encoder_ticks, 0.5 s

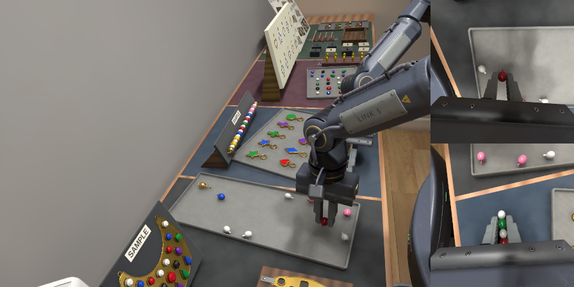R joints 33 36 56 125 -28 33 -53, 349 -30 857, -3 57 -82, 100 4 0, 15. L joints -46 12 -37 123 -16 51 108, 339 182 887, 0 0 -100, 100 -3 0, 15. Torso joints 426. Base. Camera 205 719 1440, 49 -69 -53, -85 -50 -14
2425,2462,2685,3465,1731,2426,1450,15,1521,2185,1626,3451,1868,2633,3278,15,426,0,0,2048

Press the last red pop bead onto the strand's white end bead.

2473,2456,2705,3468,1741,2444,1414,0,1550,2209,1730,3437,1872,2638,2918,0,426,0,0,2048
